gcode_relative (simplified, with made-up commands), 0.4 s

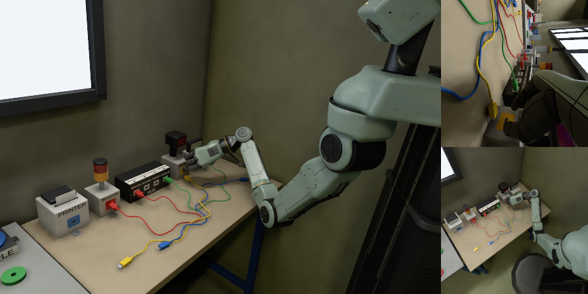R 571 -394 62, 71 -28 -64, 43 90 8, 14, tips 20 33 149, 21 80 150, 8 53 85, -13 49 78. Base. Camera 283 722 666, 14 -91 -40, -98 -19 10

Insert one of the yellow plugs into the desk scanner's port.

G91 G1 X-23.4 Y13.4 Z17.5 A8.5 B-4.6 C-9.1 S14.2
M100 (middle) 0.1 -0.2 2.6
M100 (ring) 0.0 -0.8 1.6
